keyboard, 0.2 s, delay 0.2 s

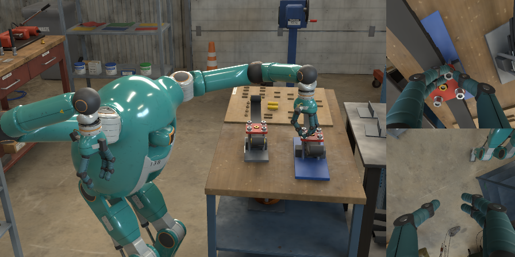R -292 653 1120, 0 100 0, 54 0 84, 40, tips 0 -29 145, 12 28 146, -12 28 146. L 397 761 1605, 0 100 0, -79 0 62, 6, tips 0 11 145, 12 -9 146, -12 -14 146. Base. Camera 886, -1 41 91, 100 4 0

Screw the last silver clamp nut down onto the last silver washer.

L> x6 thumb 0 3 2 index 0 -2 1 middle 0 -2 1
